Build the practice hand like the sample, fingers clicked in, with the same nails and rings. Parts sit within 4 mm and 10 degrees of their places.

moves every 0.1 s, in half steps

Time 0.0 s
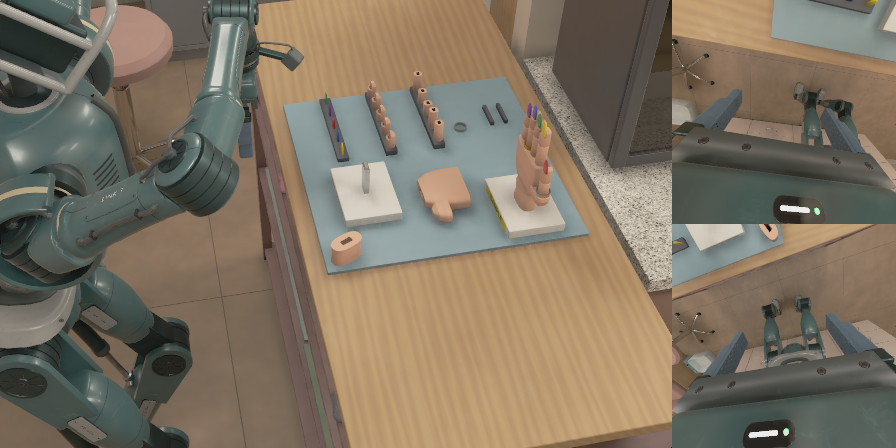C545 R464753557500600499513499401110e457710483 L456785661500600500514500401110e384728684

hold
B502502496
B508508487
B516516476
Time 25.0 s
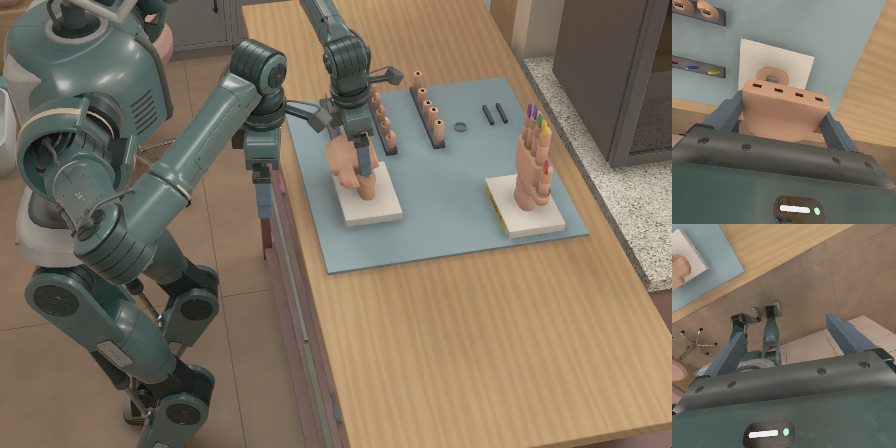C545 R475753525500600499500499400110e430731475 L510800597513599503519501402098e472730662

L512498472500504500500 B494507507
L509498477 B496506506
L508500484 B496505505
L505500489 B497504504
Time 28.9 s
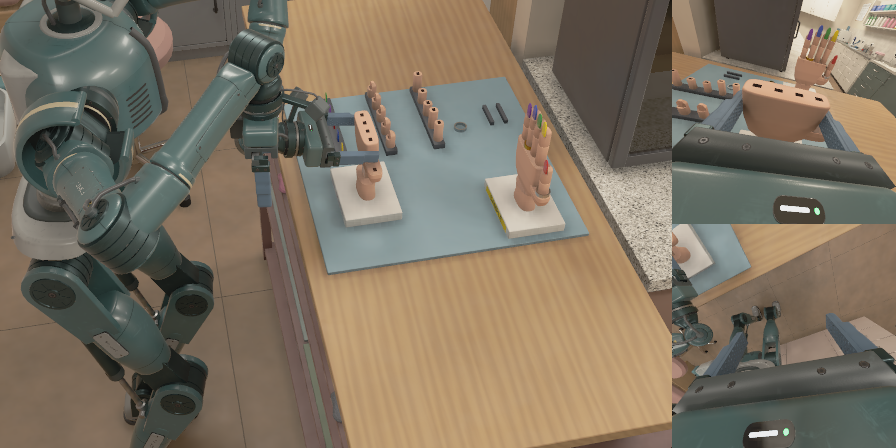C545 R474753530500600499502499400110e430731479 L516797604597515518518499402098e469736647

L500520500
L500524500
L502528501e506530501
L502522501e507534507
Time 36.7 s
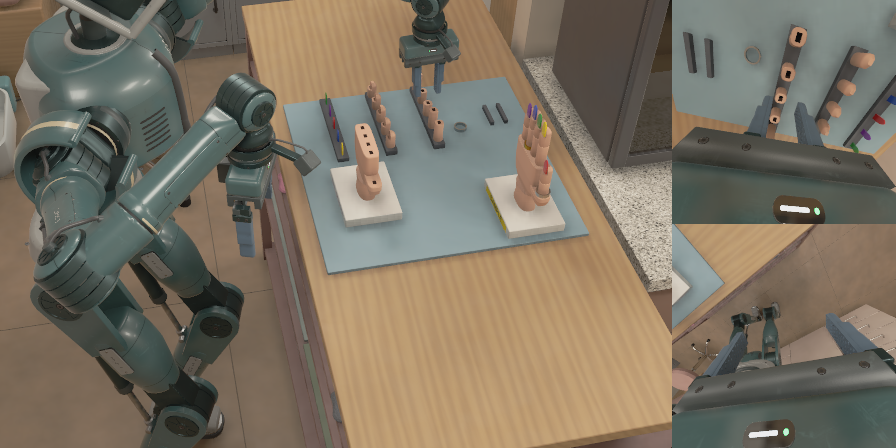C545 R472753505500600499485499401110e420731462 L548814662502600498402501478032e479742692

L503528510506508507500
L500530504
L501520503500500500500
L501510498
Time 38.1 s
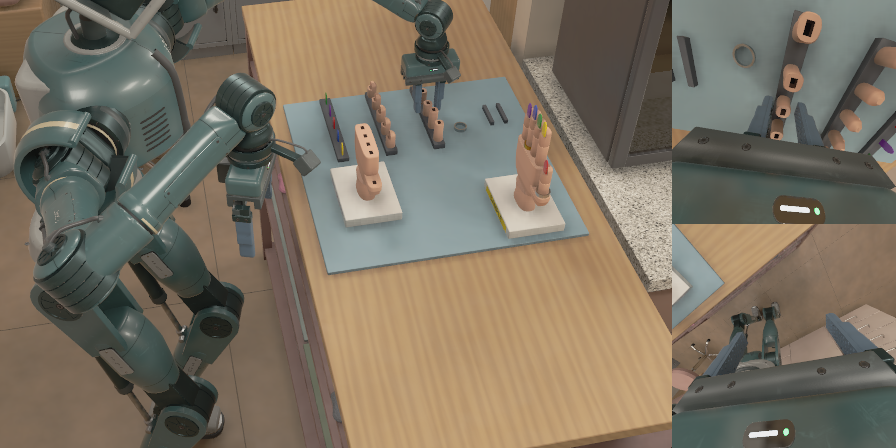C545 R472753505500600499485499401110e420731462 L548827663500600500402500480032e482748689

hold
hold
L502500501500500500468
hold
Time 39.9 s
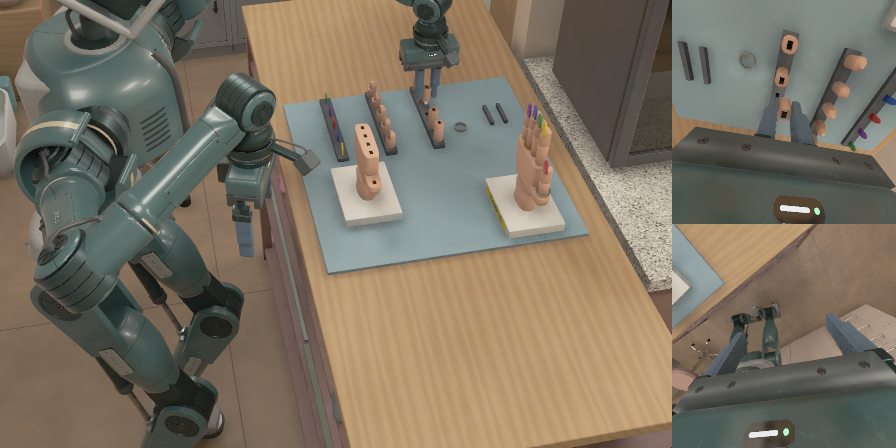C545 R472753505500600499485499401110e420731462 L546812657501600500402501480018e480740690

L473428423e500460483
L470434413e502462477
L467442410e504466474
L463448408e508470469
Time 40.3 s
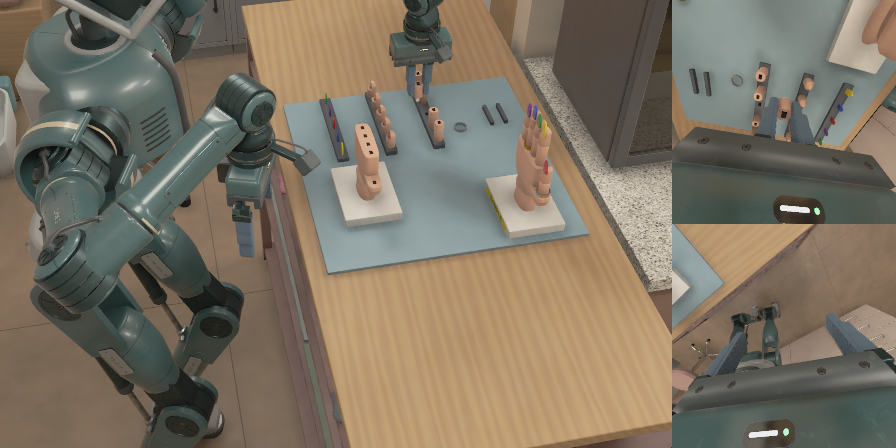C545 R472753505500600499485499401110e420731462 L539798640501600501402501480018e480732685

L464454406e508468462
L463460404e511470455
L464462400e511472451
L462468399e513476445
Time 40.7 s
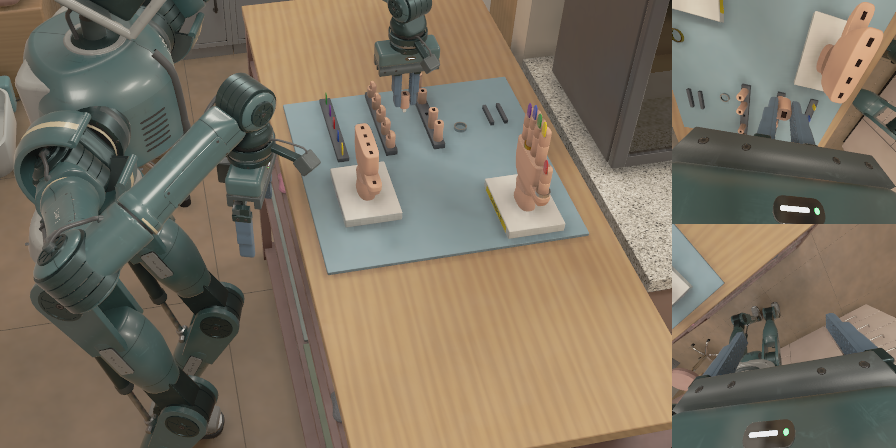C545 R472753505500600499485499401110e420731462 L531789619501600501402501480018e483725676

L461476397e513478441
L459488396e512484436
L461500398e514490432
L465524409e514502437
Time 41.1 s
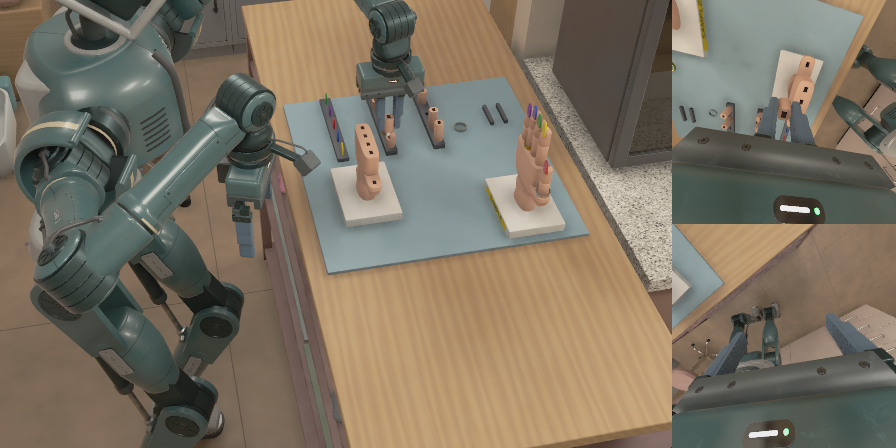C545 R472753504500600499485499401110e420731462 L522786597501600501402501480018e485721661

L473548423e516514444
L482562452e515522463
L493562480e512526485
L498546495e508520497
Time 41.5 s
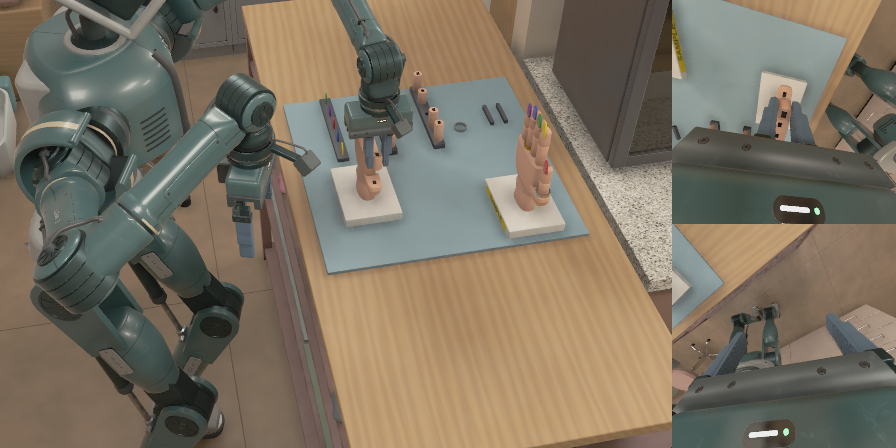C545 R472753504500600499485499401110e420731462 L518798586501600501402501480018e489725653

L500526500e504512500
Le501504503
L500502500
hold
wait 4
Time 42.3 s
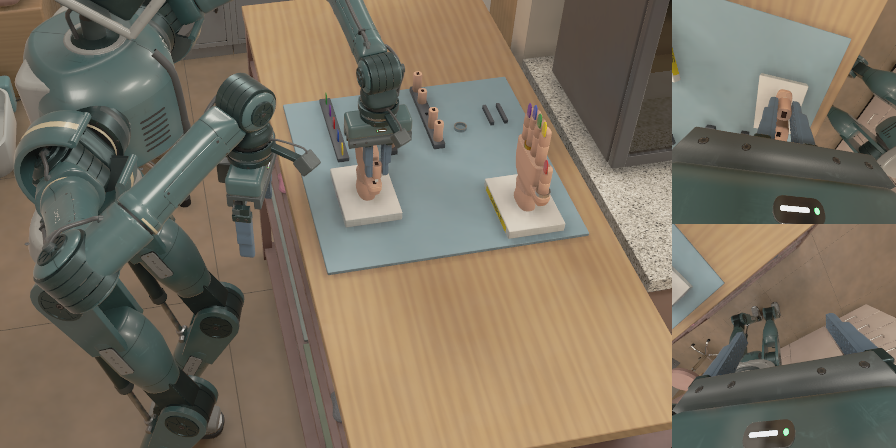C545 R472753505500600499485499401110e420731462 L518801586501600501402501480018e489727652

L498502506
L496504509
L497506507
L499510502
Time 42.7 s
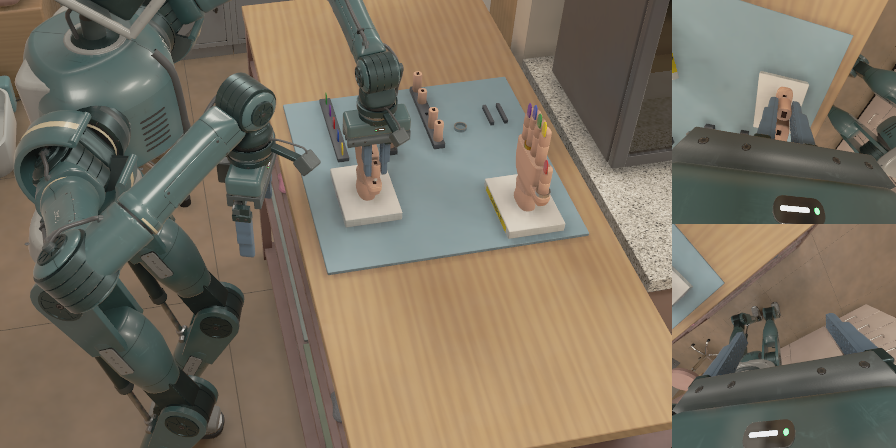C545 R472753505500600499485499401110e420731462 L517802587501600501402501480018e489727654

L500514500
L500512500
L498508499
hold
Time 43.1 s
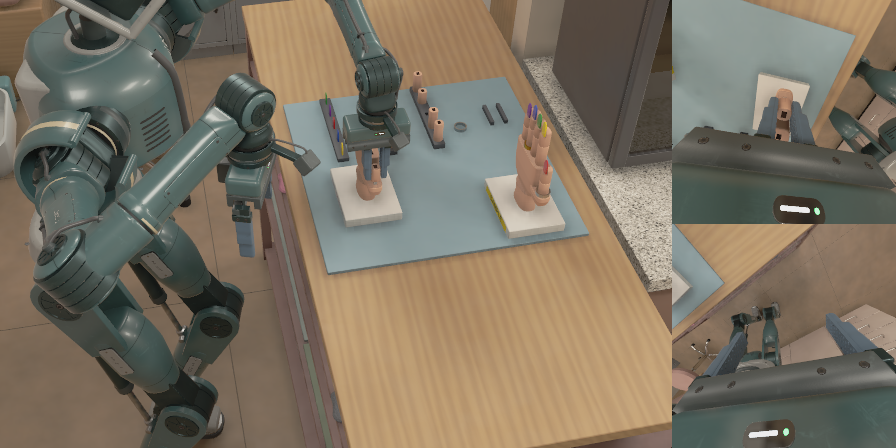C545 R472753505500600499485499401110e420731462 L517804587501600500402501480018e490728653

hold
hold
L499506502
L501512503
L501522503
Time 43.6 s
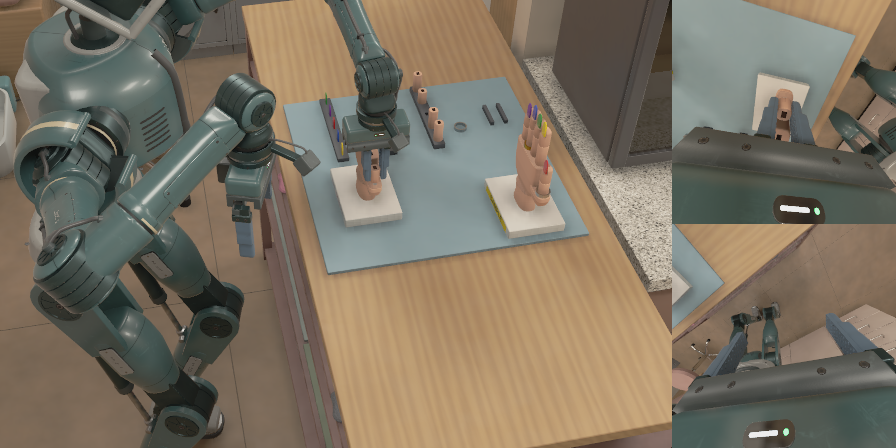C545 R472753504500600499485499401110e420731462 L517805587501600500402501480018e490729654

L501532503e504510495
L499532502e503508493
L499528502
L501524503
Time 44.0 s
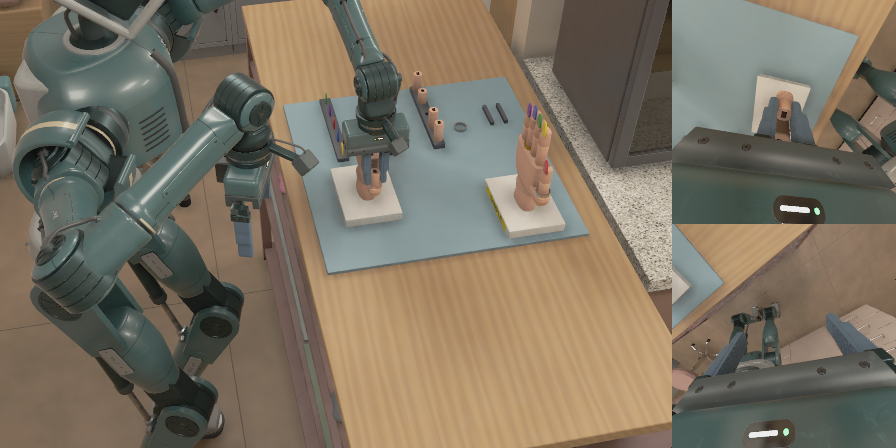C545 R471753505500600499485499401110e420731462 L517806587501600500402502480018e490729653

L501518503
L501508503
L499496502
L499492502
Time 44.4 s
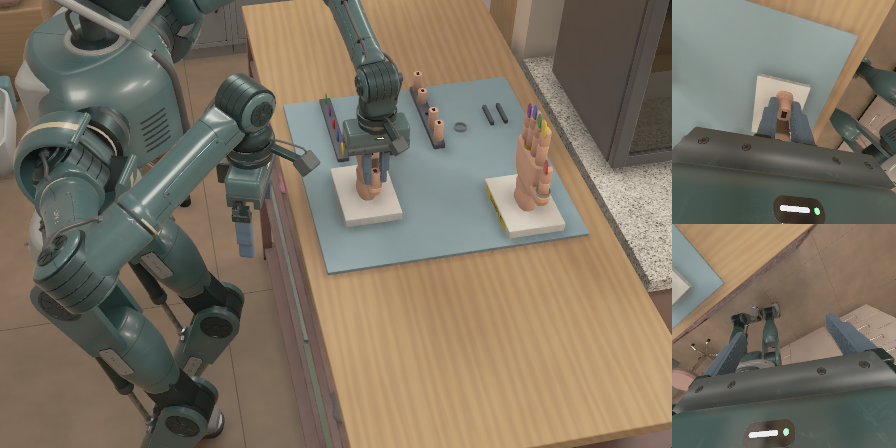C545 R472754504500600499485499401110e420731462 L517806587501600501402501480018e490729653

L499490502
L500492500
hold
hold
hold
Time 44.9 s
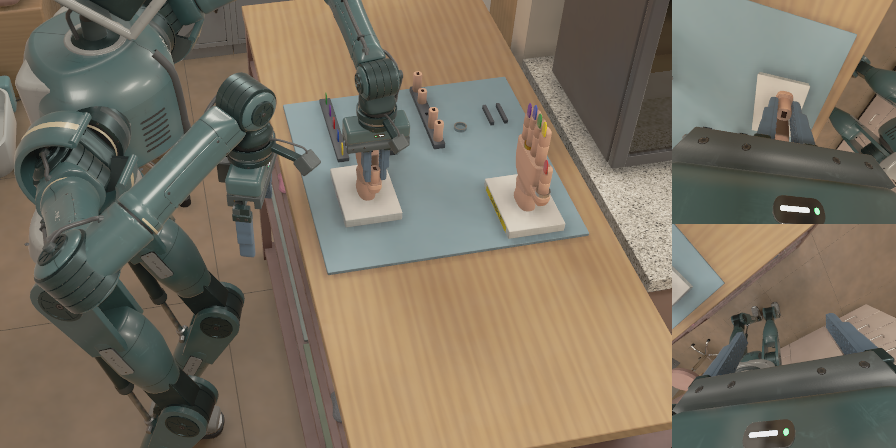C545 R472753505500600499485499401110e420731462 L517805587501600501402501480018e490729653

hold
L501500498
L501502498
L500504500
L500504500500500500514
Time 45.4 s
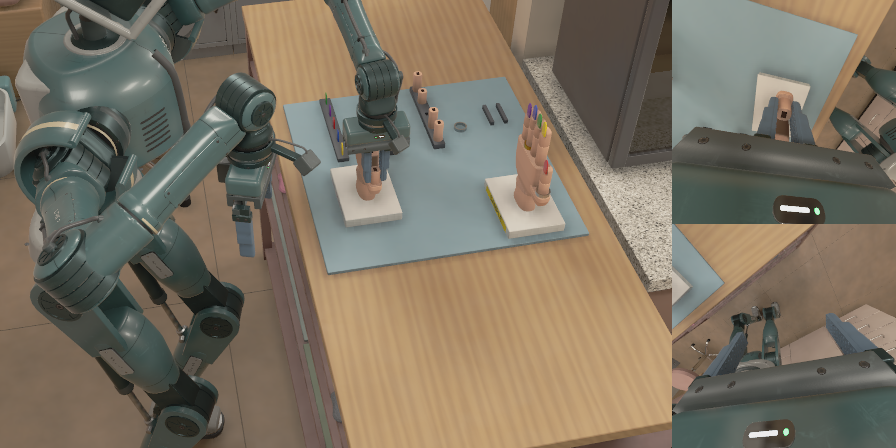C545 R472753505500600499485499401110e420731462 L517806587501600501402501480018e490729653

L500504500
hold
hold
L500500500
L500494500
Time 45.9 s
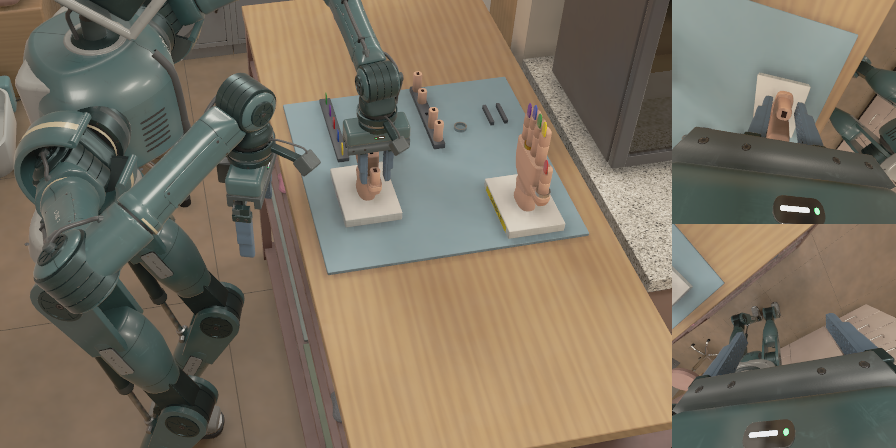C545 R472753505500600499485499401110e420731462 L517806587501600501402501480032e490729653

L500486500
L501468503
L501450509e489474513
L505442530e484470530
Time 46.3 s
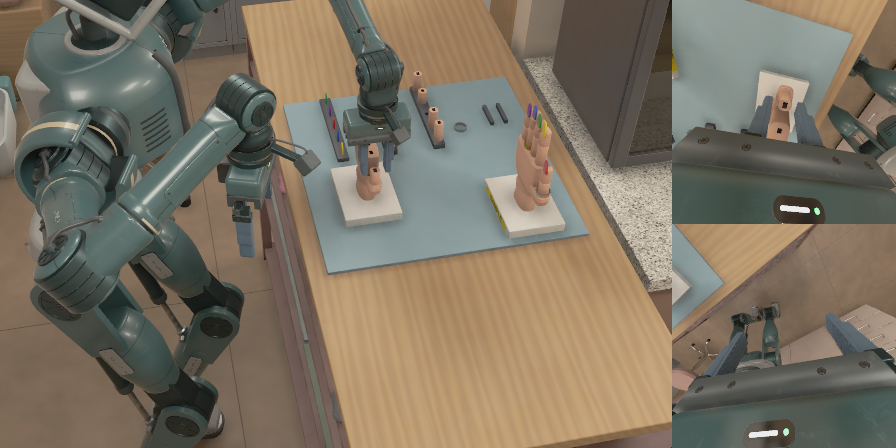C545 R472753504500600499485499401110e420731462 L517799588501600501402501480032e489726654

L509446553e483476549
L516462579e480486567
L520482596e478496577
L520506602e477508579
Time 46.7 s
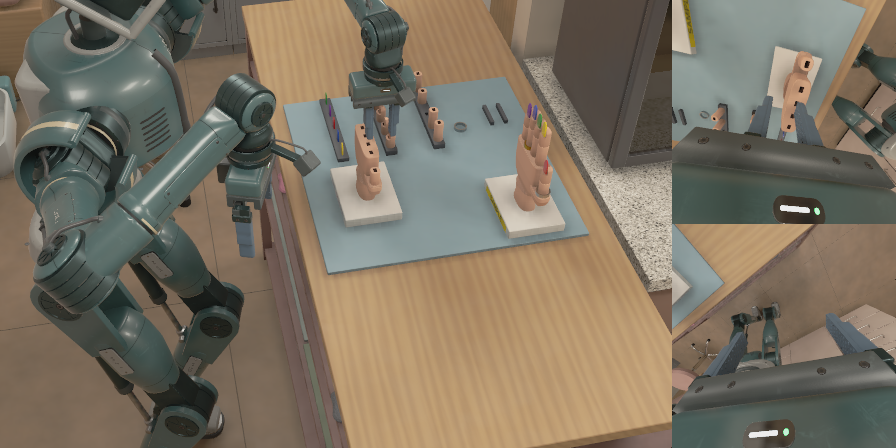C545 R472753504500600499485499401110e420731462 L521791603501600501402501480032e485723668

L520520602500500500500e479518575
L519532600e478524571
L518542595e480526563
L518550580e483526549
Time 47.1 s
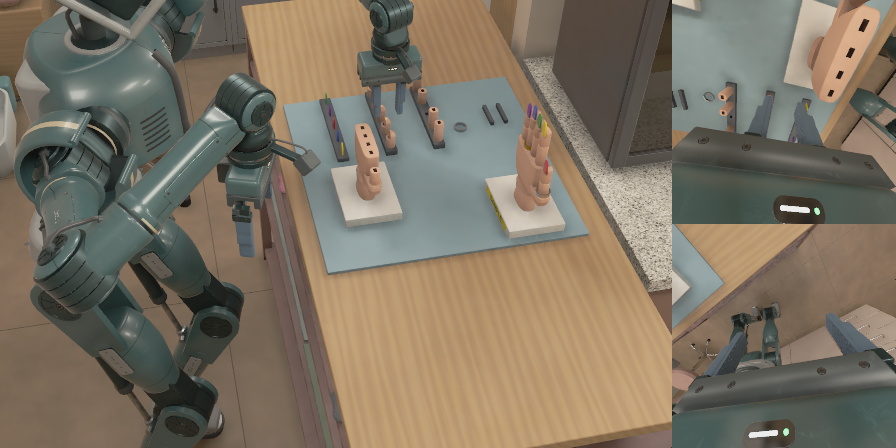C545 R472753505500600499485499401110e420731462 L525797625501600500402501480032e480728683

L516554564500502500500
L513562548
L511570539
L506568522
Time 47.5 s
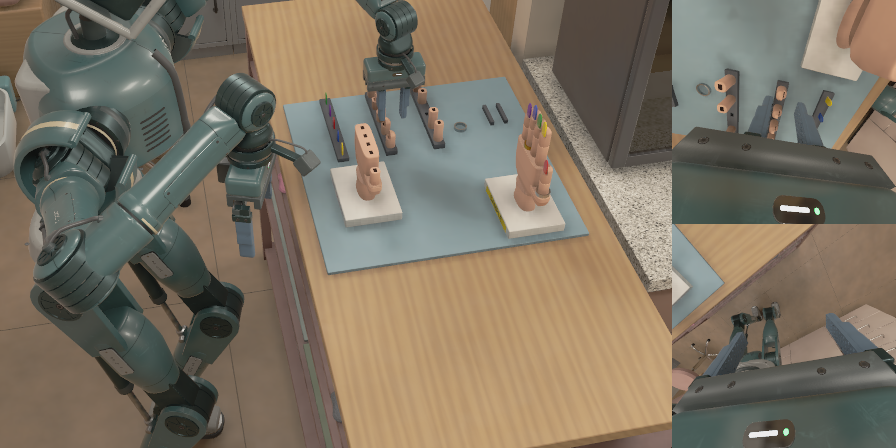C545 R472753505500600499485499401110e420731462 L528811636500600500402500481032e479735689

L503560510e506538507
L501540503
L502522501
L501508498
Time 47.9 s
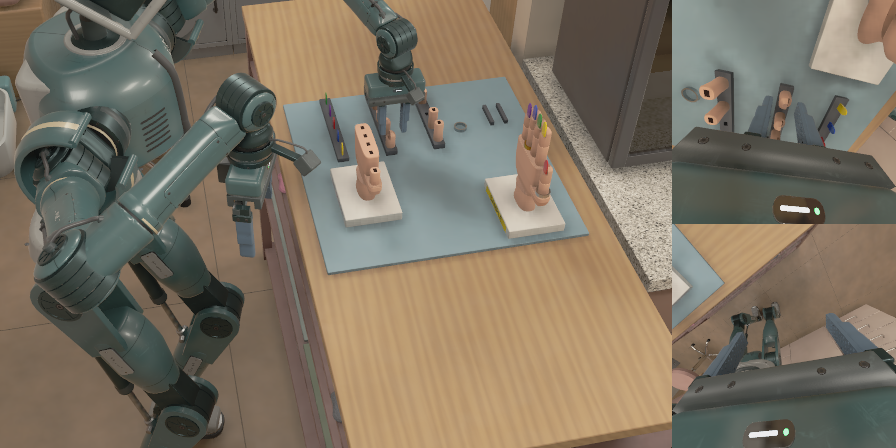C545 R472753505500600499485499401110e420731462 L528820637500600500402500481032e480740690

hold
hold
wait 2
L500504500
L499512502
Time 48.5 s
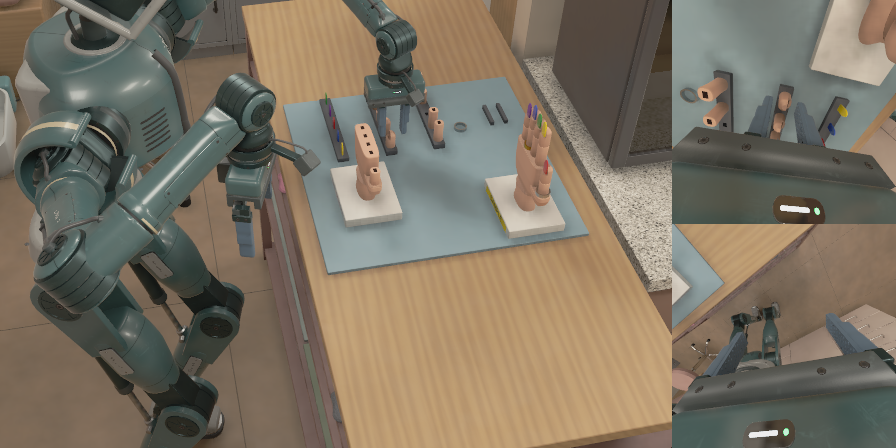C545 R472753505500600499485499401110e420731462 L528820637501600500402500481032e480741690

L497526503
L496534505502498501500
L497530503
L498518499
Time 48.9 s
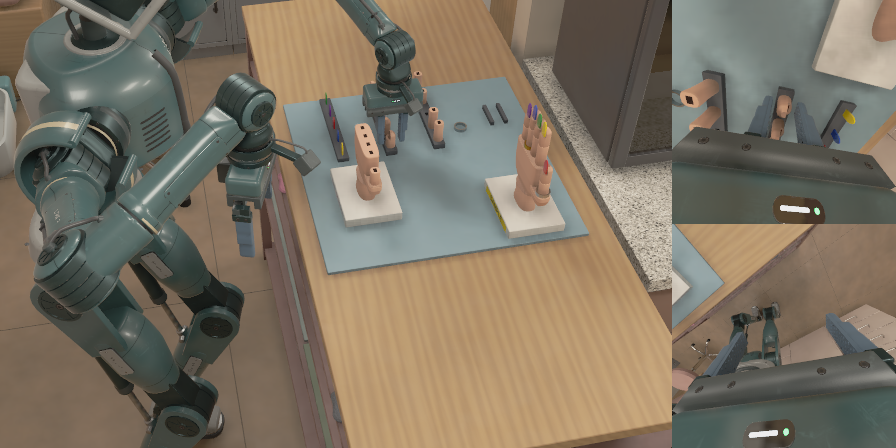C545 R472753505500600499485499401110e420731462 L527826638500600500402500480032e481743689

L498508499
hold
hold
L500500500500500500468
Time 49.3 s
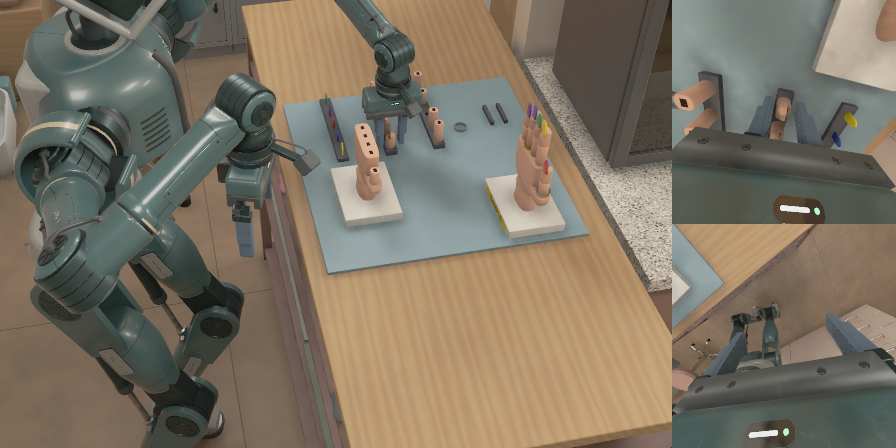C545 R472753505500600499485499401110e420731462 L527827638500600500402500480032e481744689

hold
hold
hold
hold
hold
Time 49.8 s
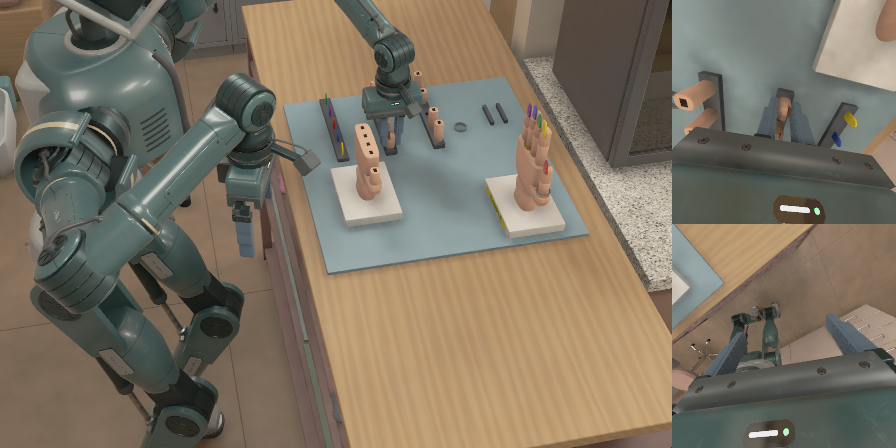C545 R472753505500600499485499401110e420731462 L527827638500600500402500480018e481744689

L500496500
L500492500
L500474500
L501452498
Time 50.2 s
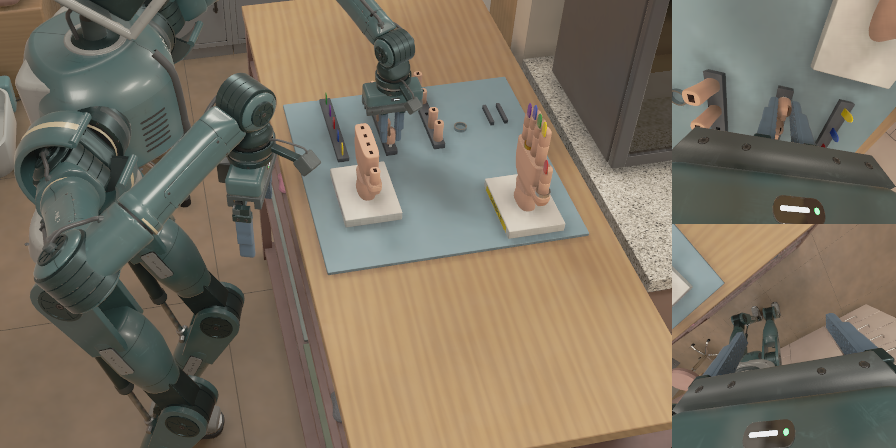C545 R472753505500600499485499401110e420731462 L527823637500600500402500480018e480743690

L498430488e490466503
L495414474500500500500e494458493
L492410456e500460483
L489416440e507462471
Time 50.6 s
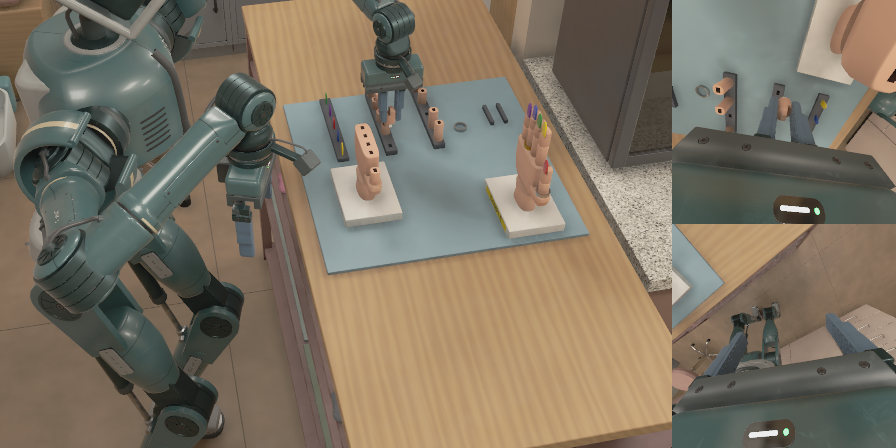C545 R472753505500600499485499401110e420731462 L526805631501600501402501480018e479735688

L487426428e512462459
L485434417e515466450
L484444410e516468442
L481454407e517470436
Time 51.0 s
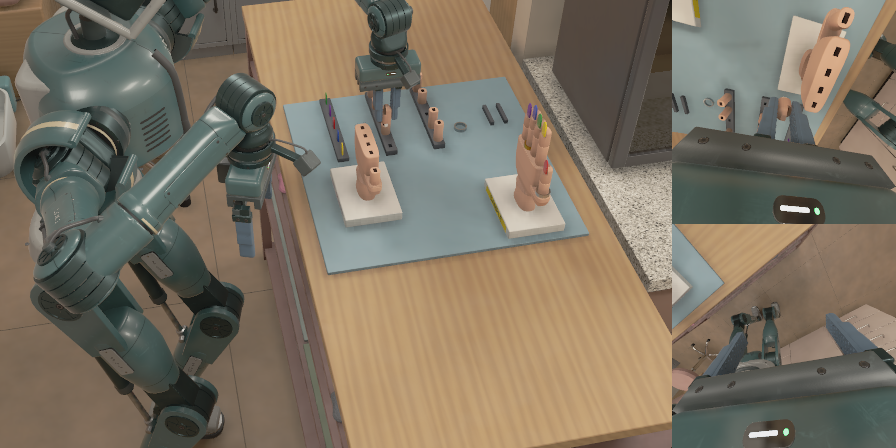C545 R472753505500600499485499401110e420731462 L523792613501600501402501480018e483727677

L480460404e516474431
L481468400e517482425
L482480405e514488426
L484492416e511494433
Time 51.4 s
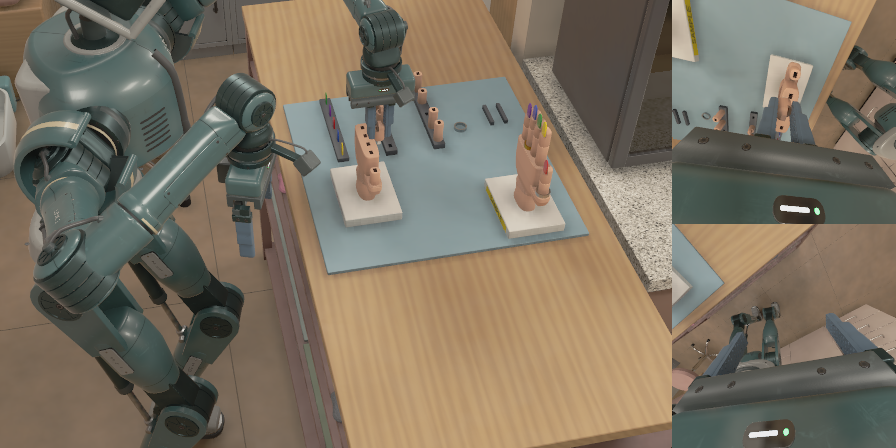C545 R472753504500600499485499401110e420731462 L518786592501600502402501480018e486723661

L489506440e508500452
L495520470
L499524491
L501520498
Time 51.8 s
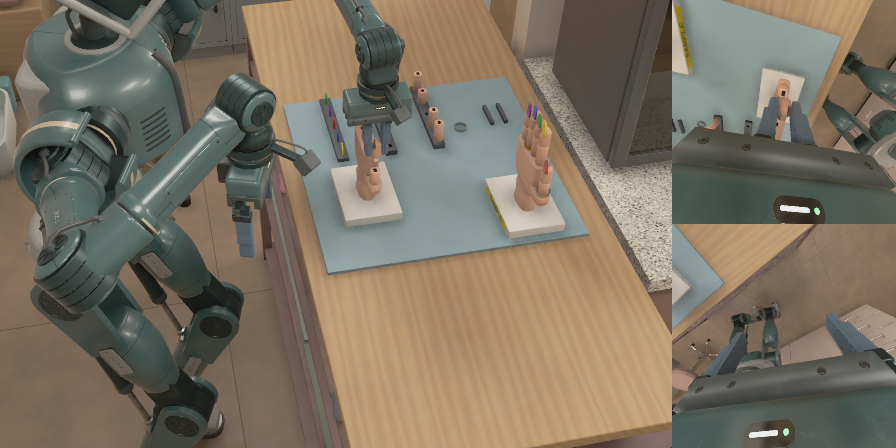C545 R472753505500600499485499401110e420731462 L517790586501600501402501480018e488724654

L500512500
L500506500
hold
hold
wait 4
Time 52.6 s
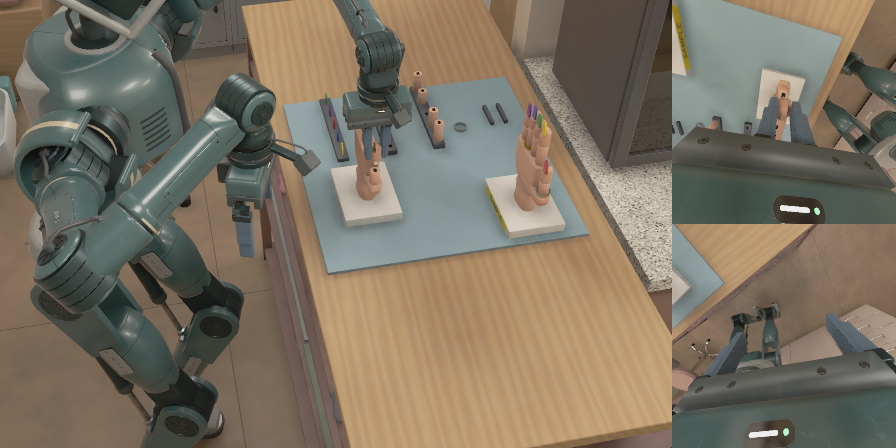C545 R472753505500600499485499401110e420731462 L517791586501600501402501480018e488725654

L499504504
L500512506
L500520504
L502522501
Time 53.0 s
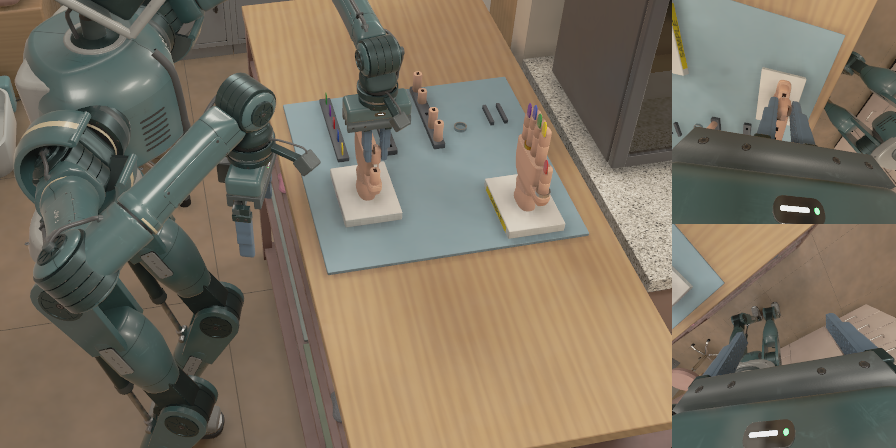C545 R472753505500600499485499401110e420731462 L517794587501600501402501480018e489726655

L500520500
L500516500
L500508500500498500500
hold
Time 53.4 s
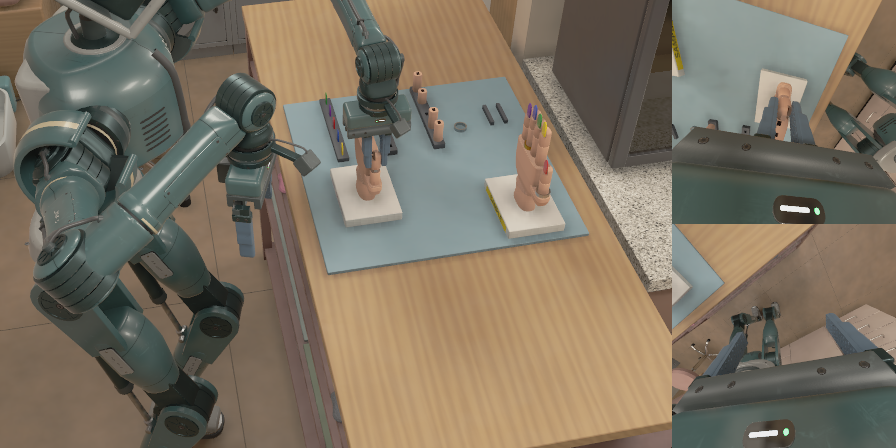C545 R472753505500600499485499401110e420731462 L517797587501600501402501479018e489728655

hold
L500504500
L500508500
L499510502
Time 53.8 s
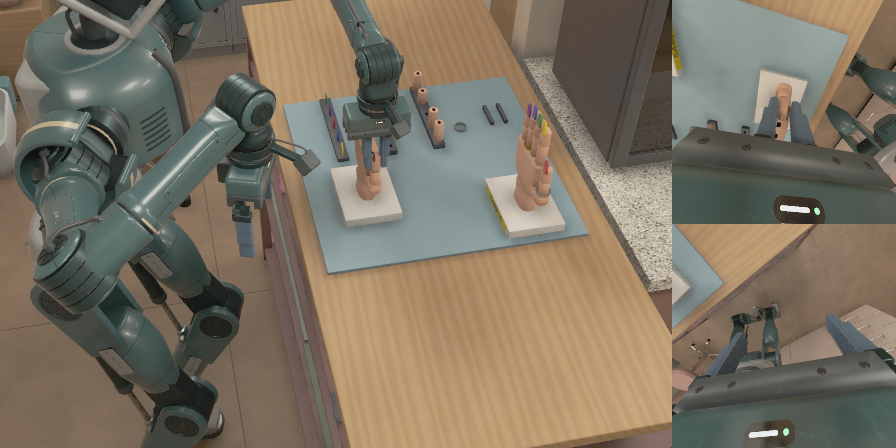C545 R472753505500600499485499401110e420731462 L517798587501600501402501479018e489728655

L499508502500500500514
hold
hold
hold
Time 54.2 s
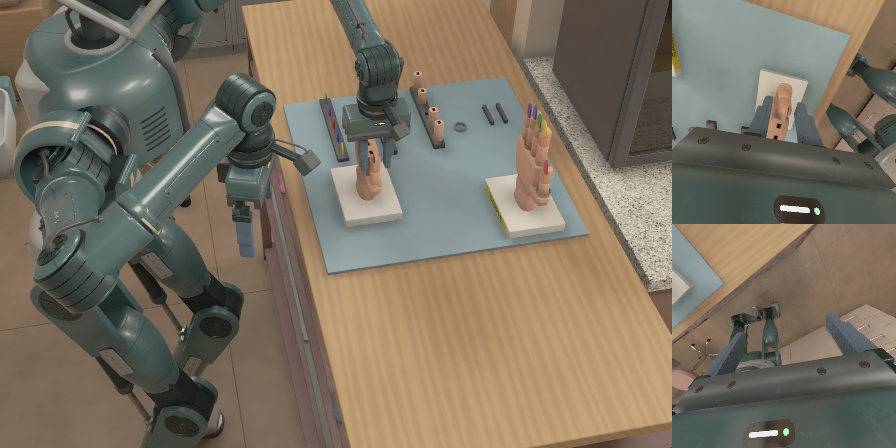C545 R472753505500600499485499401110e420731462 L517798587501600501402501479032e490728655

hold
L500494500
L500486500e494488498
L500470500e491480501
L504456506
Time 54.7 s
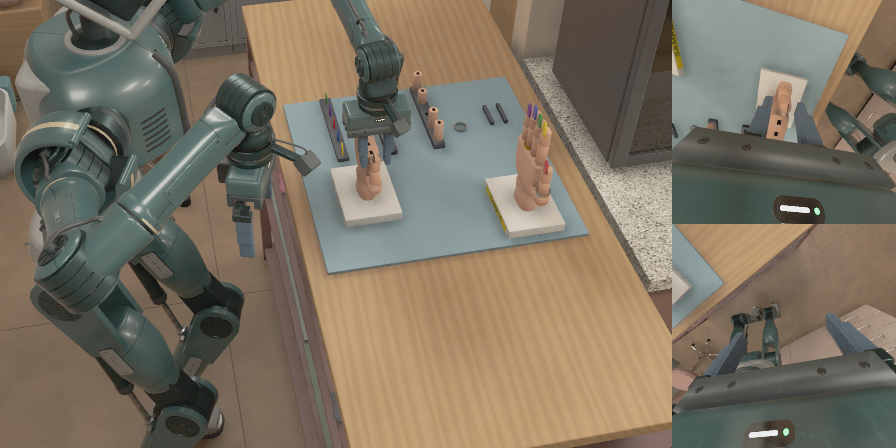C545 R472753505500600499485499401110e420731462 L517795587501600501402501479032e489726655

L516456526
L531466547500500500510
L546488568
L556508582e494512547
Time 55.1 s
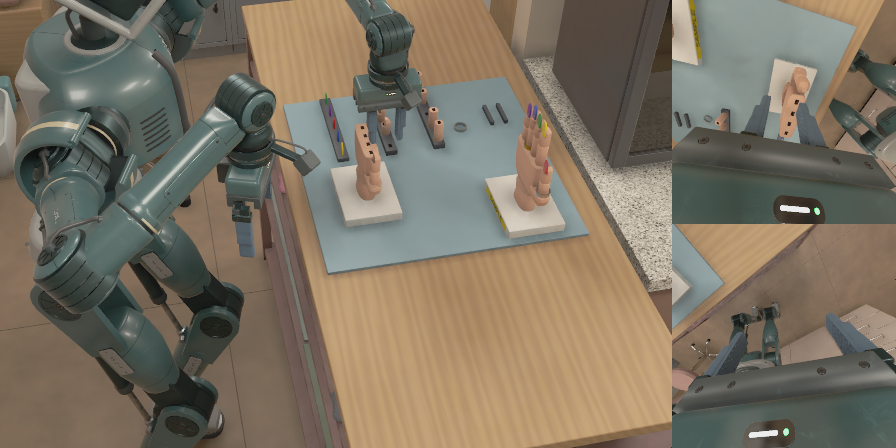C545 R472753504500600499485499401110e420731462 L523788596501600501402501479041e487725661

L557522589e494516547
L558528587e496522543
L559536586e501532537
L559540584500502500500e501532530
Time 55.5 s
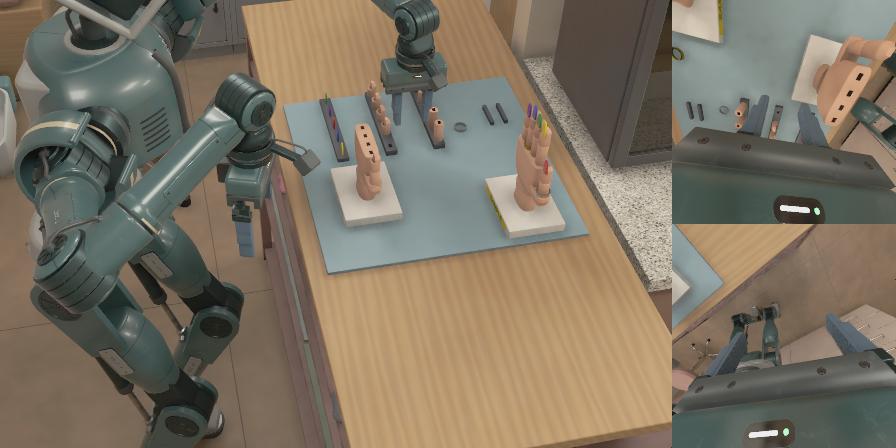C545 R472753505500600499485499401110e420731462 L536794615500600501402501479042e487730671

L558542583e501532524
L555544584e503536520
L555548584e503536514
L554548581e506536507
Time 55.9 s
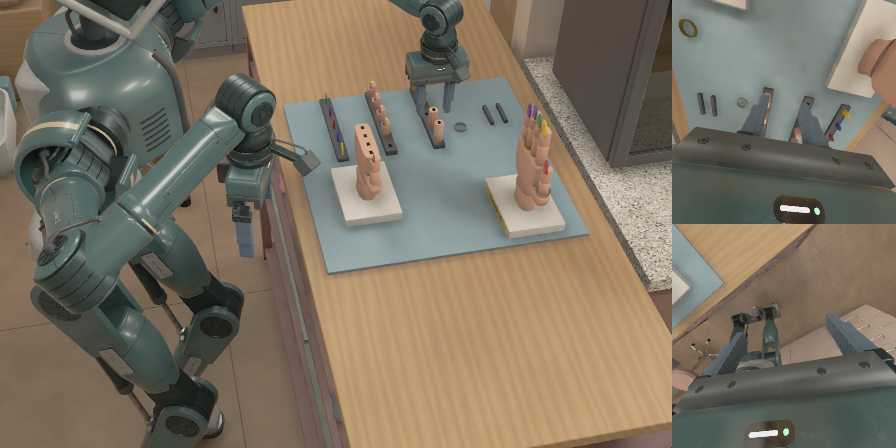C545 R472753505500600499485499401110e420731462 L549804633500600500402500480042e487738675

L555550578e510542497
L554554575e514544486
L550554569e513546479
L541550559e515546474
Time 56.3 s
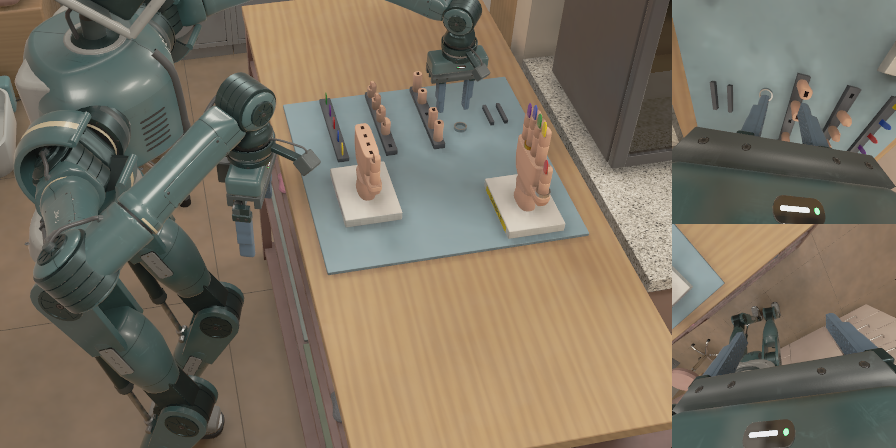C545 R472753505500600499485499401110e420731462 L560815649500600500402500480042e490748672

L527546541e509538478
L513538520
L506526507
L502516501
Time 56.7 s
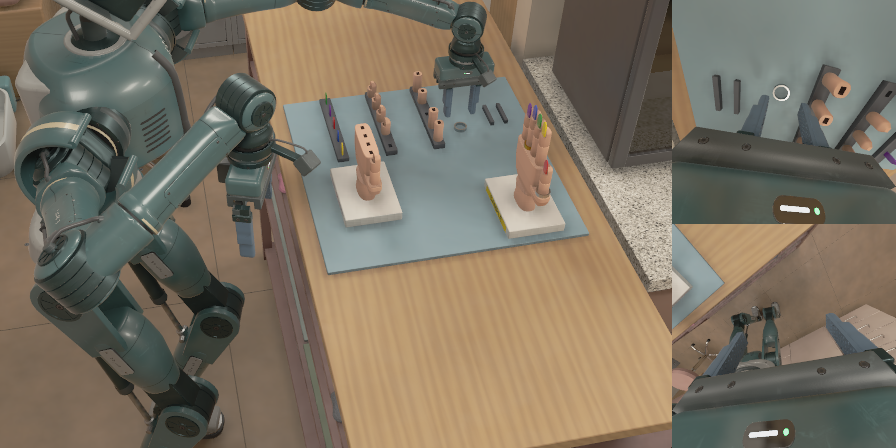C545 R472753505500600499485499401110e420731462 L564823655500600500402500480042e492754669

L501508498
hold
hold
hold
hold
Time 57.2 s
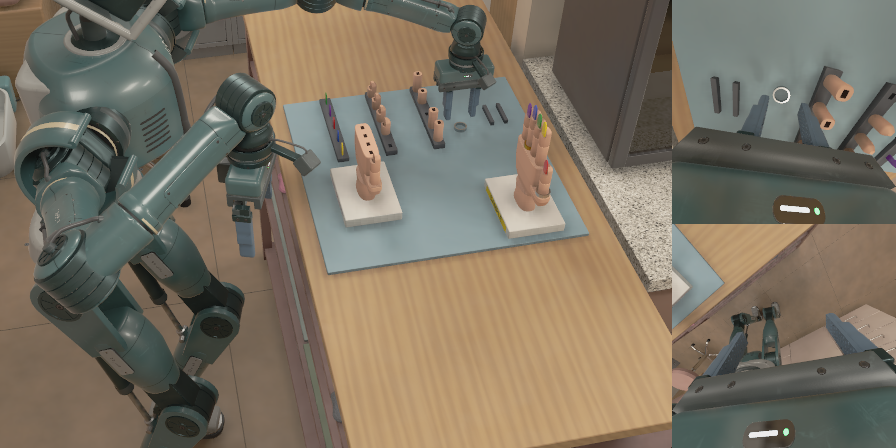C545 R472753505500600499485499401110e420731462 L564824655501600500402501480042e492755669

L502506501
L504514500
L505530498498500499500
L505540498
